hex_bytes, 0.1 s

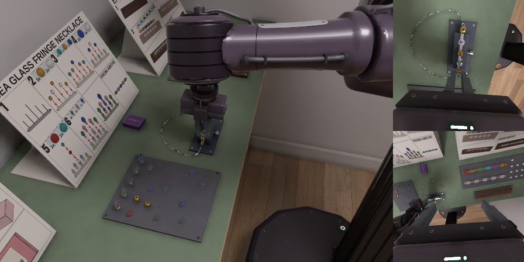R 9 363 981, 0 100 0, 35 0 94, 110. L 22 669 710, 0 100 0, 97 0 -25, 13. Camera 724, 0 68 73, 100 -1 0

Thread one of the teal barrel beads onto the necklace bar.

8008008008008008000007F580680A800800800BDD
